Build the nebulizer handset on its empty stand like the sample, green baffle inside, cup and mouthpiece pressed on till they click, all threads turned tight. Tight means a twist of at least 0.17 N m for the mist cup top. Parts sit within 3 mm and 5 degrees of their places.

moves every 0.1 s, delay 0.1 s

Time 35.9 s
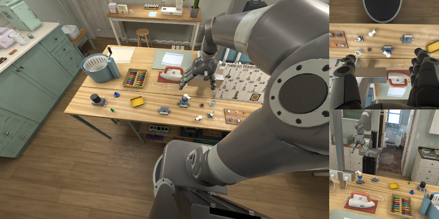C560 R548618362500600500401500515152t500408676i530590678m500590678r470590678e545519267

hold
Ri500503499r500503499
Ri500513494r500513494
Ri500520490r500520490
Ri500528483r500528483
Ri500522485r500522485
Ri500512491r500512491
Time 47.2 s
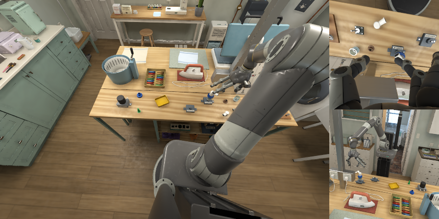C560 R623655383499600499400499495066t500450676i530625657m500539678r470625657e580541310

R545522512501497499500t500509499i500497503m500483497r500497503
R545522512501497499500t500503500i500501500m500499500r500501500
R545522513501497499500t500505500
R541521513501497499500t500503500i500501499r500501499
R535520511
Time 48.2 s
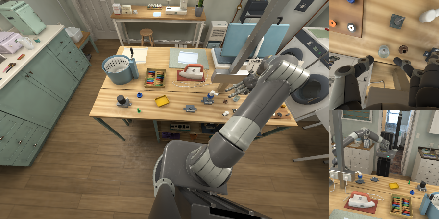C560 R659678394500600500401500487055t500459676i530622659m500537678r470623658e602570323

R500502500500499500500
R500501500
hold
hold
hold
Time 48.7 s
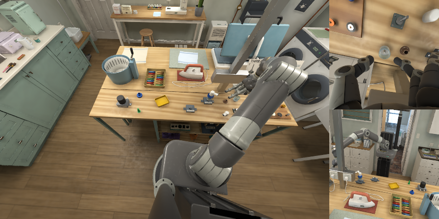C560 R659679394500600500401500487055t500459676i530622659m500537678r470623658e602571323

R499508500
R499517500
R499522500
R500522500
R500520500
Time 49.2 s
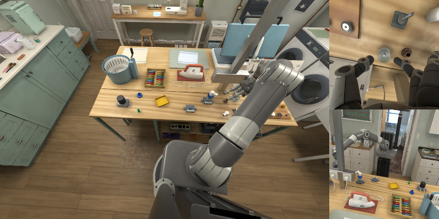C560 R659687394500600500401500487055t500459676i530622659m500537678r470623658e604575325

R500516500t500504500i500502498m500496500
R500510500t500505500m500495500
R500506500m500495500
Rt500505500i500503497m500495500
Rt500505500m500495500
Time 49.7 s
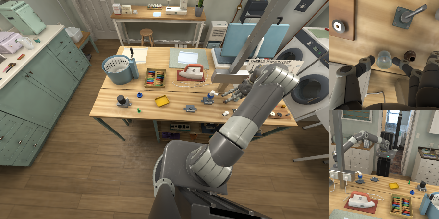C560 R659693394500600500401500487045t500464676i530621660m500532678r470623658e605578326

Rt500505500m500495500
Rt500505500m500495500
Rt500505499m500492498r500501499
Rt500517495i500501499m500473490r500498502
Rt500529488i500497502m500456478r500495505
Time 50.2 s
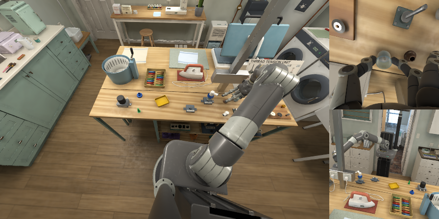C560 R659692394500600500401500487036t500468676i530620661m500528678r470622659e605577326

Rt500533486i500494505m500452474r500491507
R500499500t500534486i500493505r500491507
R500493500i500495503m500452474r500492506
R499486499i500496503r500492505
R498476499i500493504r500493504
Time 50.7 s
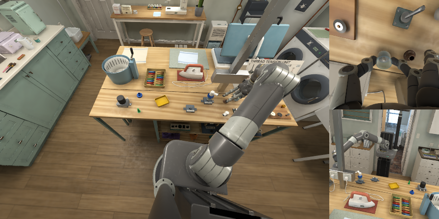C560 R659689394500600500401500487034t500470675i530610668m500527677r470610669e604576325

R497468498i500493504r500494504
R492459494i500496502r500493504
R485454490i500495502
R476456485i500495503r500497501
R468463481i500494503r500497501
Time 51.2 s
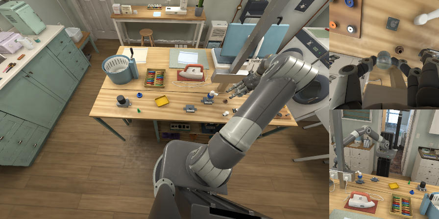C560 R653668390500600500401500487034t500470675i530601673m500527677r470600674e597559318

R461473478i500495502r500497501
R457481477i500497501r500495502
R453490478i500497501r500496502
R451497479e470473484
R450502481
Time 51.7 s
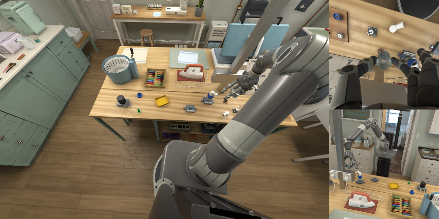C560 R629659378500600501401500487034t500470675i530595676m500527677r470595676e582539306

R450505483
R450508486
R450510489
R448511492500500500500
R448511493
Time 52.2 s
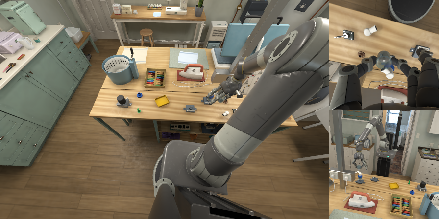C560 R601664370501600500401501487034t500470675i530595676m500527677r470595676e569531301

R448511496
R448511498
R448512500
R449511502
R452511504
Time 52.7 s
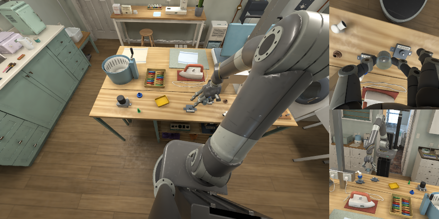C560 R572670369501600500401501487034t500470675i530595676m500527677r470595676e560530302

R458511505
R468513505
R477515504
R487513502
R494509501
